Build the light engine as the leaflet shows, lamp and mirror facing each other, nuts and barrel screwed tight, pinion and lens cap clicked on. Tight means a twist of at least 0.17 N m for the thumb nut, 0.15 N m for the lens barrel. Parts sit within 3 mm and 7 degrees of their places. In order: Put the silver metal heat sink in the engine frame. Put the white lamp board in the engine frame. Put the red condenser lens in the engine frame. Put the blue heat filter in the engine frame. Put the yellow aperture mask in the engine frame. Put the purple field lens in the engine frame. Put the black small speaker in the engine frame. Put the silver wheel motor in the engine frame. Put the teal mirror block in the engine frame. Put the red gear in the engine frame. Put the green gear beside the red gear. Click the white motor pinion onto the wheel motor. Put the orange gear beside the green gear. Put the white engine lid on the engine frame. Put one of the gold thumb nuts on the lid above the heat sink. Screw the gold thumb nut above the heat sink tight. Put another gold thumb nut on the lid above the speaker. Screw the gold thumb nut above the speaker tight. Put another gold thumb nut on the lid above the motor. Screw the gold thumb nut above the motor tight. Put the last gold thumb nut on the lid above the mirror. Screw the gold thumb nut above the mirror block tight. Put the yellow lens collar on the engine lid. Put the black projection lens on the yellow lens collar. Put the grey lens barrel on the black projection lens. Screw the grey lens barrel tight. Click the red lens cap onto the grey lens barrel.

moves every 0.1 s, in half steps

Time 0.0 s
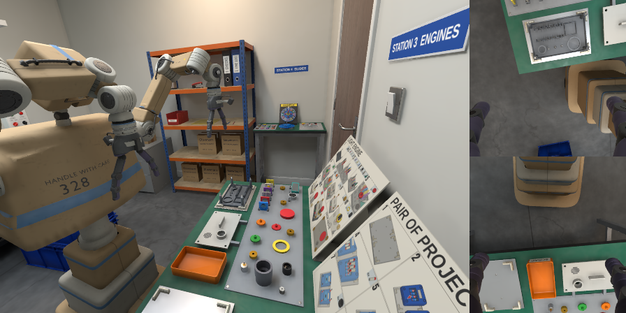C520 R430567389500600500541500591126t500426646i500574647e397496346 L483553480500600500459500409126t500575646i500426647e433485503

R496498499 L496496499
R496494499 L496494499
R496486499e500490503 L497486500e504490498
R498476499e500478503 L497474500e504478498
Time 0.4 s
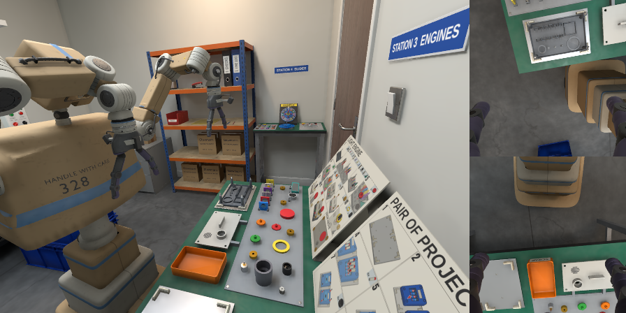C520 R430565389500600500541500591126t500426646i500574647e397495346 L483551480500600500459500409126t500575646i500426647e433484503

R498464499e500466503 L497462497e504466498
R496456499e499460504 L497454497e503460497
R496446499e495452506 L496444499e501454493
R496442499e492450509 L496442499e501454490
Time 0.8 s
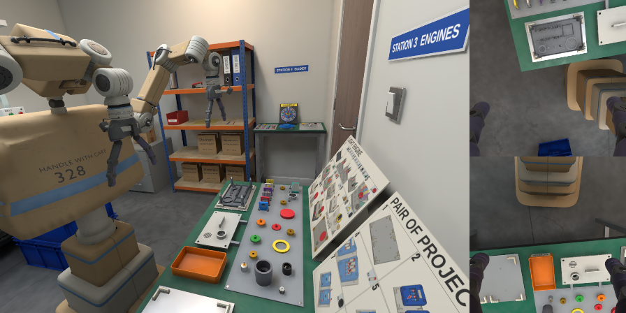C520 R430555389500600500541500591126t500426646i500574647e396486346 L483541480500600500459500409126t500575646i500426647e432475503

R496448499e496454507 L497448500e502456491
R496454499e499458504 L498452499e504458495
R498456499e499458504 L498454499e504458498
R498454499e499458504 L497454497e504458498
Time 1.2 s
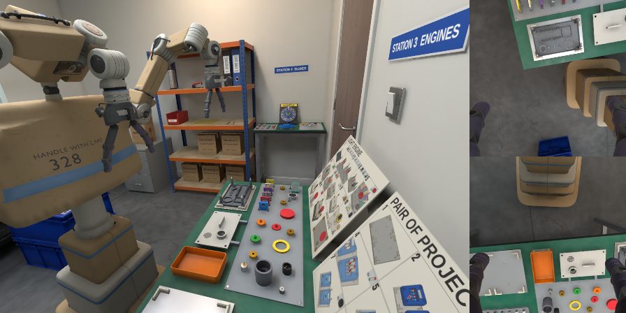C520 R430545389500600500541500591126t500426646i500574647e395476347 L483531480500600500459500409126t500575646i500426647e432466502

R496452499e499458504 L496452499e503458497
R496454499e499458504 L496452499e504458498
R496454499e499456504 L497452497e503456497
R496454499e500456503 L497454497e503456497
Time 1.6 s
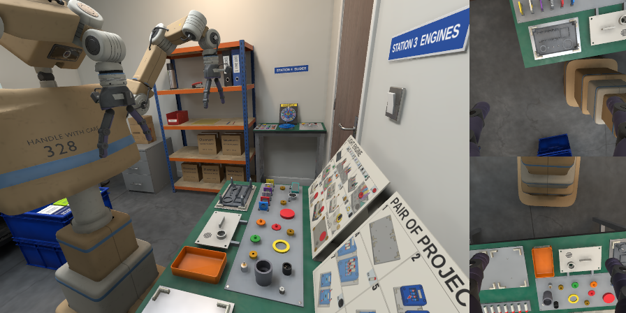C520 R430536389500600500541500591126t500426646i500574647e395467347 L483522479500600500459500409126t500575646i500426647e433457502

R497454497e500456503 L497454497e504456498
R497452497e499456504 L496452499e503456497
R496452499e499456504 L497452500e503458497
R496454499e499458504 L497452500e503458497
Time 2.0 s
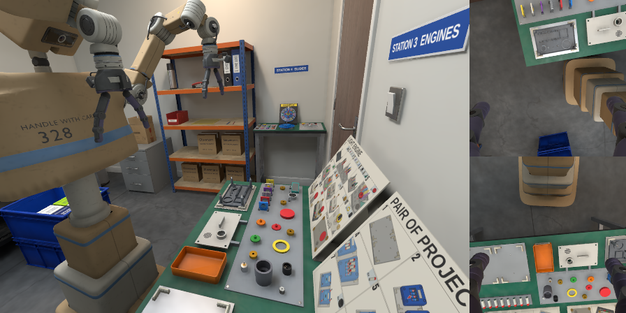C520 R430526389500600500541500591126t500426646i500574647e394457348 L483512480500600500459500409126t500575646i500426647e433447502

R497456500e502460504 L496454499e503458497
R497454500e502458504 L496454499e501456498
R496458499e502458501 L496458499e503458500
R496466499e504464498 L496464499e506462505
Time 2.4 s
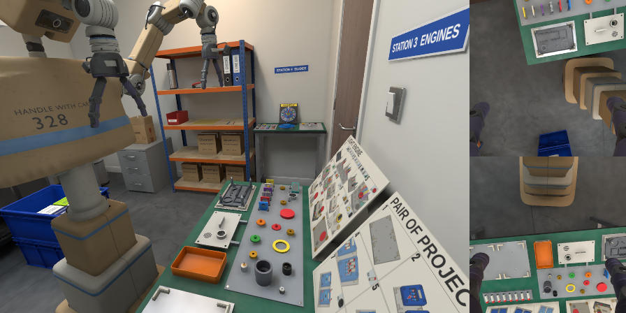C520 R430518389500600500541500591126t500426646i500574647e394448348 L483504480500600500459500409126t500575646i500426647e432438502

R497474497e506472500 L497472497e506472505
R497486497
hold
hold
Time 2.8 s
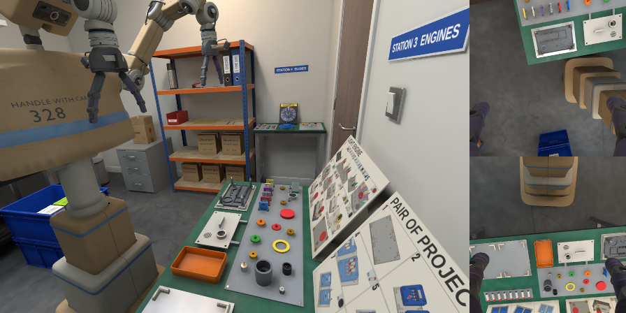C520 R430516389500600500541500591126t500426646i500574647e395445347 L483502480500600500459500409126t500575646i500426647e433435503

hold
hold
hold
B503500497
B508499489
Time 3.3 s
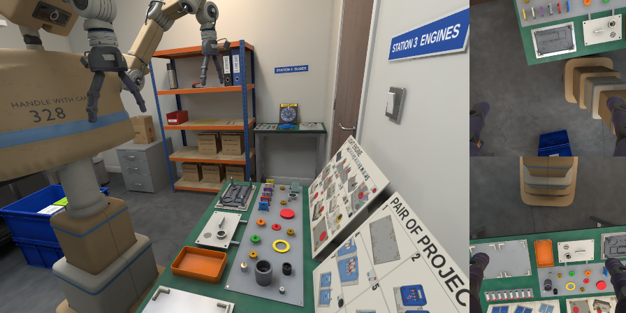C520 R430515388500600500542500591126t500426646i500574647e395445347 L484502479500600500459500409126t500575646i500426647e434434502

B516497479
B524496470
B530495462
B535494454
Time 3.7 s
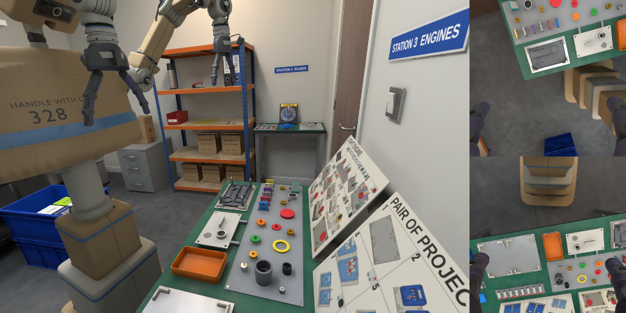C520 R437516375500600500550500587126t500426646i500574647e397445339 L498502461500600500450500413126t500575646i500426647e448434491

B540493448
B543492445
B544492444
B544492444
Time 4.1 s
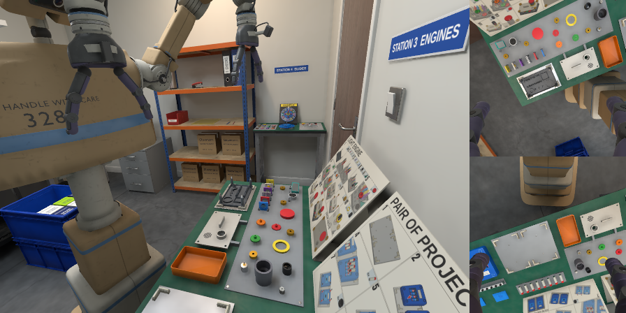C520 R444516354500600500563500577126t500426646i500574647e399445325 L519502428500600500437500422126t500575646i500426647e473434466

B541492447
B538493452
B533494458
B528496465
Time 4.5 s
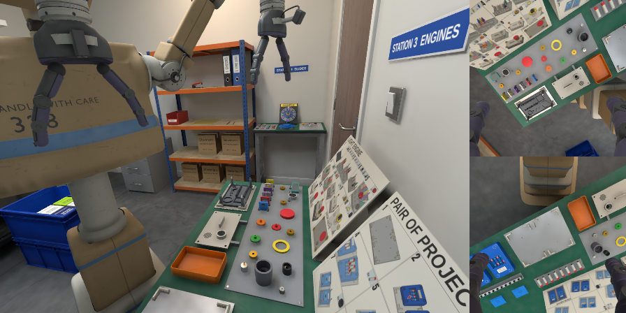C520 R447516335500600500573500568126t500426646i500574647e399444311 L531502398500600500427500431126t500575646i500426647e492434442

B520497474
B512498484
hold
hold
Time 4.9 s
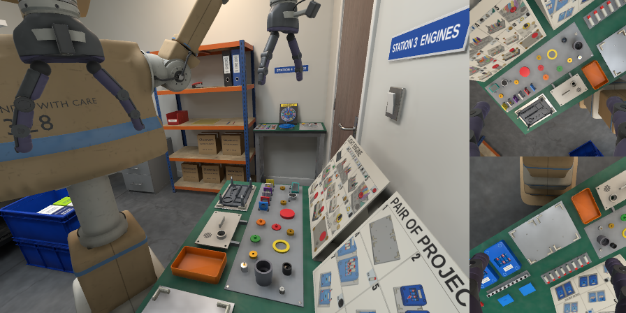C520 R448515329500600500576500565126t500426646i500574647e398444307 L534502389500600500425500434126t500575646i500426647e498434432

hold
hold
hold
hold
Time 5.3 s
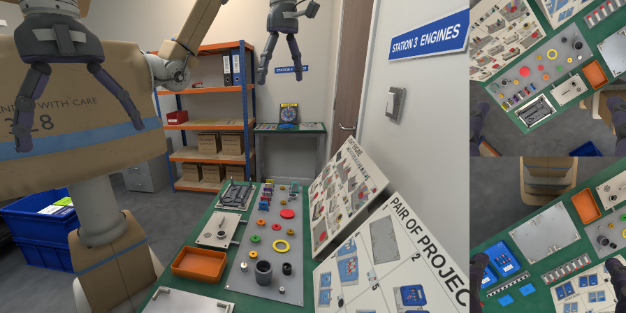C520 R448516329500600500576500565126t500426646i500574647e398445307 L534502389500600500425500434126t500575646i500426647e499434431

L499496507500498497500
L506494521501492496500
L516492537500486494500
L526490553499480492500
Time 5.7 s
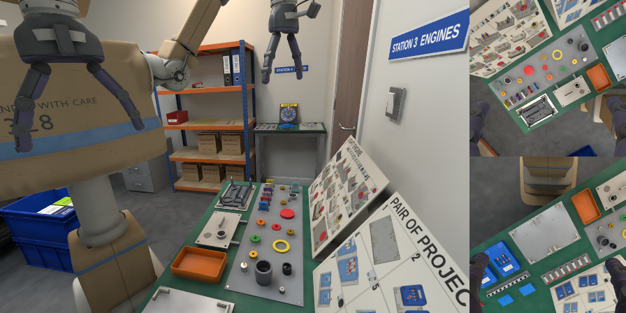C520 R448516329500600500576500565126t500426646i500574647e398445307 L537501395503600500429502429126t500575646i500426647e498435434

L532492571502472488500e483496533
L536492588502466486500e477494540
L535494605502460486500e479500550
L532500624500454487500e478506560
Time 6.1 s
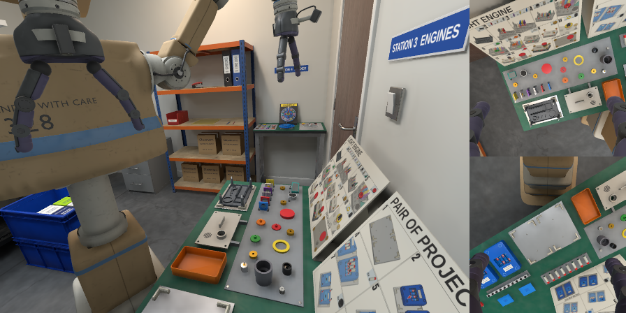C520 R448516329500600500576500565126t500426646i500574647e398445307 L545500414511599502451507413126t500575646i500426647e494434444

L524510636499452489500e476512563
L517520648499448489500e472518571
L505534653499444492500e472526573
L489550653498444496500e474534575
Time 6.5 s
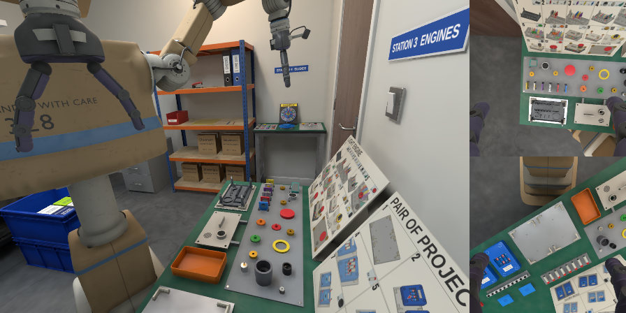C520 R448516329500600500576500565126t500426646i500574647e398445306 L548506445515599505487507401126t500575646i500426647e488438460

L476568644499446502500e475542573
L462584635499448504500e476550572
L451600621498450506500e477558567
L446616598495446509500
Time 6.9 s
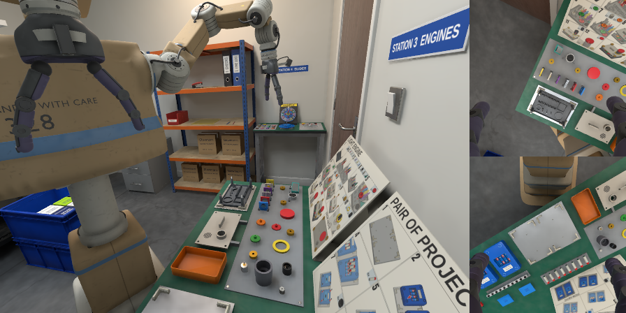C520 R448516329500600500576500565126t500426646i500574647e398445306 L541526472509599506524503403126t500575646i500426647e481449475

L455632566494436508500
L469642534493428505500
L475642508495426503500
L475632489495430503500
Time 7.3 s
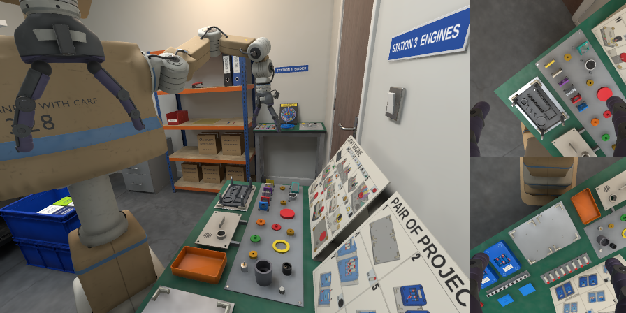C520 R448516329500600500576500565126t500426646i500574647e398445306 L534556478502600503568500426126t500575646i500426647e482465485

L475618477496438502500
L476602472497446500500e522562511
L479586469497452500500e519558508
L482568469497460500500e519546503
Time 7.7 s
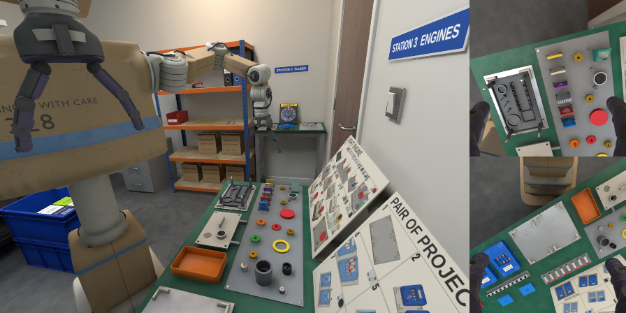C520 R448516329500600500576500565126t500426646i500574647e398445306 L530577472500600501590500457126t500575646i500426647e486477488

L483554473499468502500e520536498
L487538478500476500500e515528497
L490524484498484499500
L493512489498490499500
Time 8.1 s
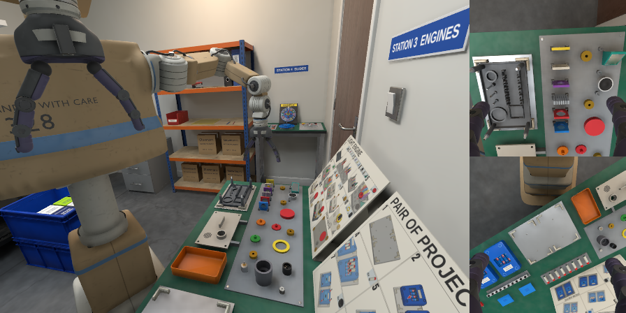C520 R448516329500600500576500565126t500426646i500574647e398445306 L528585468500600500596500472126t500575646i500426647e489483488

hold
hold
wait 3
L494494500
hold
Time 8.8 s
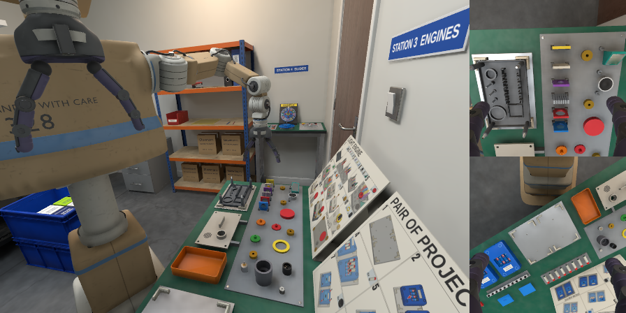C520 R448516329500600500576500565126t500426646i500574647e398445306 L528585467500600500596500473126t500575646i500426647e489483488

L496494499
hold
hold
L501496480t500495500i500506500
L504498459t500488500i500512500
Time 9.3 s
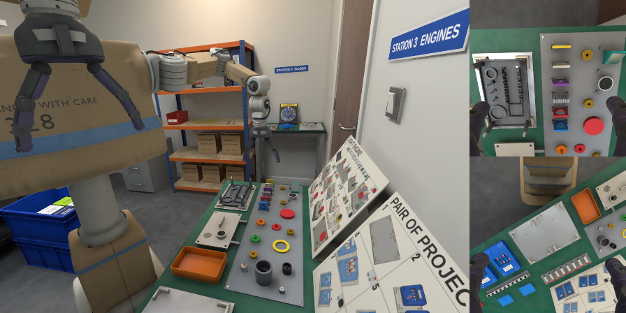C520 R448516329500600500576500565126t500426646i500574647e398445306 L528585466500600500596500473126t500573646i500428647e489483488

L508506434t500488500i500512500
L510516422500502500500t500490500i500511500
L508532441t500493500i500511500
L503548469t500495500i500511500
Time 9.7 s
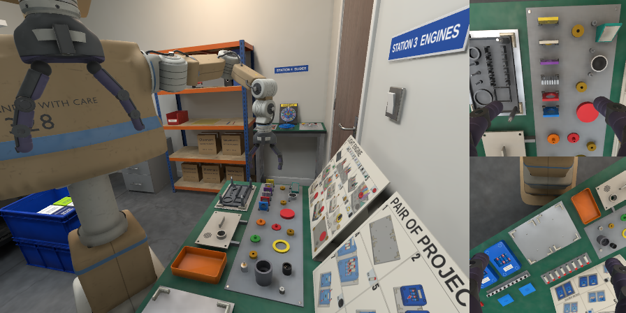C520 R448516329500600500576500565126t500426646i500574647e398445306 L531589453500600500596500472099t500559646i500443647e498487482

L499556489t500495500i500511500
L496554499t500494500i500511500
L496552502t500493500i500511500
L497550500t500492500i500511500
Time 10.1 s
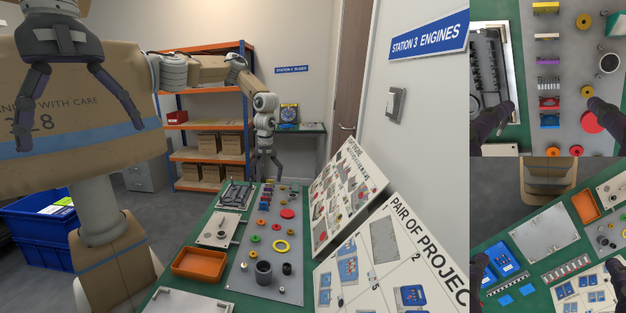C520 R448515329500600500576500565126t500426646i500574647e398445306 L531601451499600500596501472078t500551646i500456647e504491478

L497546500t500492500i500512500
L497538500t500492500i500505500
L497522500t500492500i500505500
L497506500t500492500i500504500
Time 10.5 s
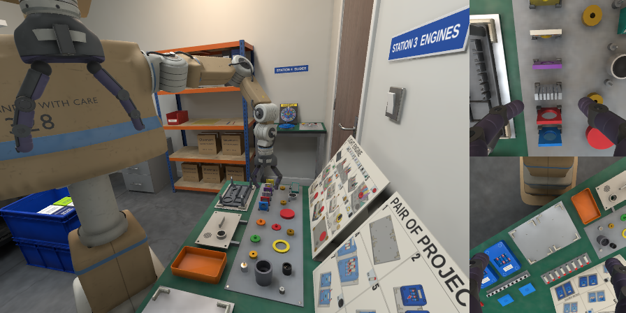C520 R448516329500600500576500565126t500426646i500574647e398445306 L531610451500600500596500472059t500541646i500466647e508494474

Lt500498499i500506499
Lt500487497i500522494
Lt500495500i500501500
L498504499t500496501i500495501
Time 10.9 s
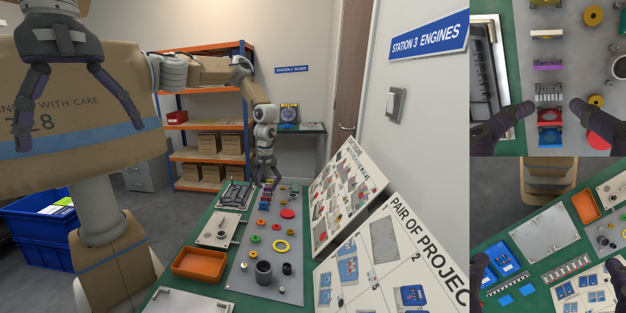C520 R448516329500600500576500565126t500426646i500574647e398445306 L531610451500600500596500472037t500532645i500479644e508494474

L498514499501502498500t500501501
L497522500
L497524500
L497524500
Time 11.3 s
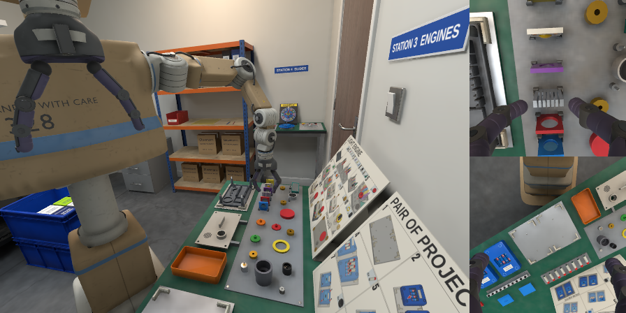C520 R448516329500600500576500565126t500426646i500574647e398445306 L531615451500600501596500471045t500531646i500470646e511496471

L497522500498500499500
L497514500
L497504500
hold
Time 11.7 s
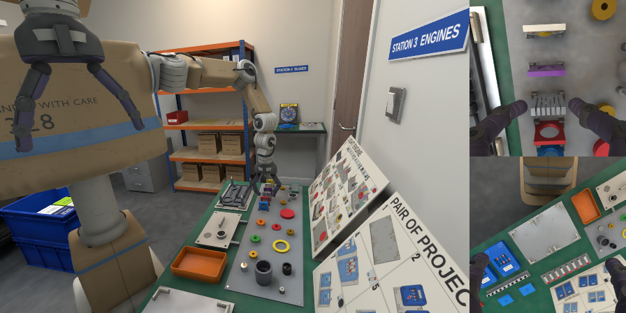C520 R448516329500600500576500565126t500426646i500574647e398445306 L531618451500600500596500471045t500531646i500469646e512498470

hold
Lt500495500i500505500
hold
Lt500495500i500505500
Lt500495500i500505500
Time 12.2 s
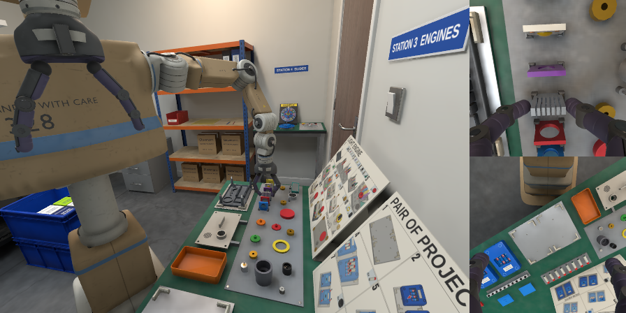C520 R448516329500600500576500565126t500426646i500574647e398445306 L531618451501600500596499471036t500527646i500474646e512498470

Lt500495500i500505500
Lt500501500i500501500
Lt500496499i500506499
Lt500491497i500513496
Lt500487496i500518494
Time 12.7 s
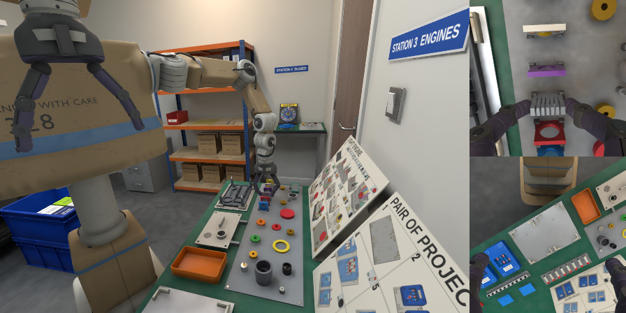C520 R448516329500600500576500565126t500426646i500574647e398445306 L531618451501600500596499471031t500524646i500477646e512498470

hold
L497494500t500487496i500518494
L497486500
L496474502
L491464505
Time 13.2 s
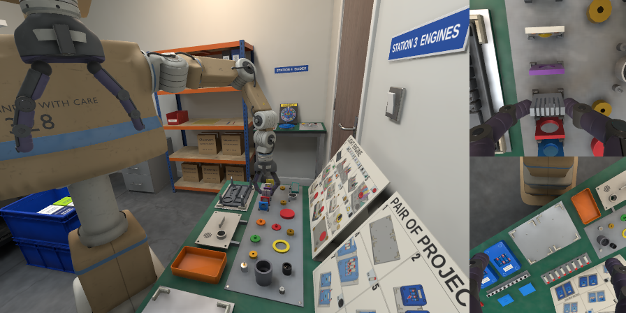C520 R448516329500600500576500565126t500426646i500574647e398445306 L531615452501600500596499471030t500524646i500477646e511497471

L480462517
L465470536e466478537
L448478556e458478541
L432488571e454474539
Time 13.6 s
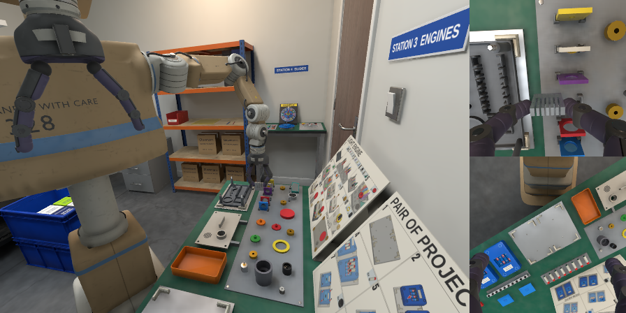C520 R448515329500600500576500565126t500426646i500574647e398445306 L523610460501600500596499471030t500524646i500477646e504492479

L428494576e456474534
L432500571
L447504557
L462510539
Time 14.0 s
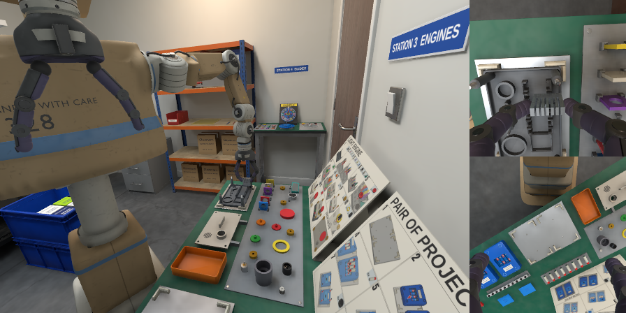C520 R448516329500600500576500565126t500426646i500574647e398445306 L510611473501600500596499471030t500524646i500477646e496487484

L475514526
L487508512
hold
hold
hold
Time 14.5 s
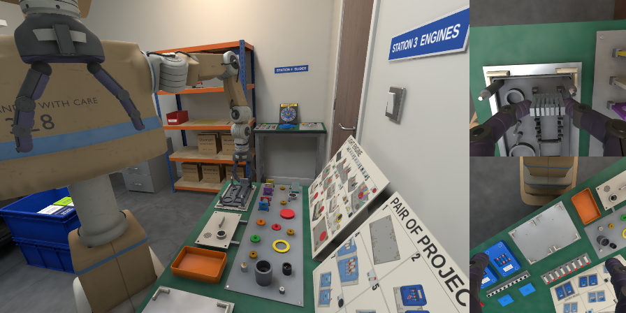C520 R448516329500600500576500565126t500426646i500574647e398445306 L508613476501600500596499471030t500524646i500477646e496488484

L497498500e512502492
L497502500e519502487
L498506499
L498508499
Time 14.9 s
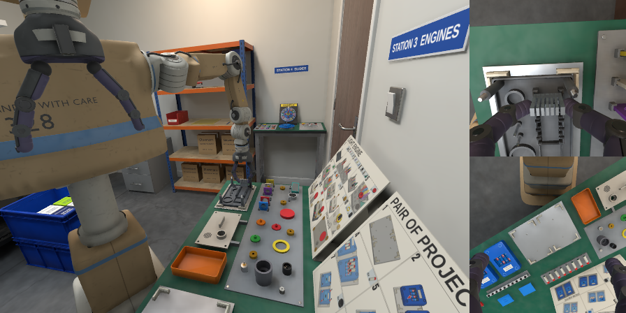C520 R448516329500600500576500565126t500426646i500574647e398445306 L508614476500600500596500471030t500524646i500477646e499488482

L499506502e515508489
L496508502e521508484
L497508500
L498508499
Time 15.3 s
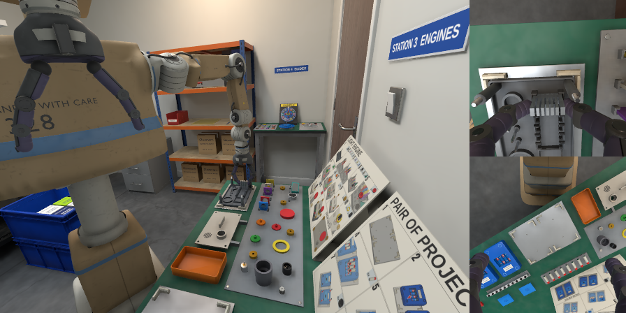C520 R448515329500600500576500565126t500426646i500574647e398445306 L508616476500600500596500471030t500524646i500477646e502490480

L498504499
L497500500
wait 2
Lt500492498i500512497
Lt500498499i500503499
Lt500502500i500499500
Lt500503500i500496500
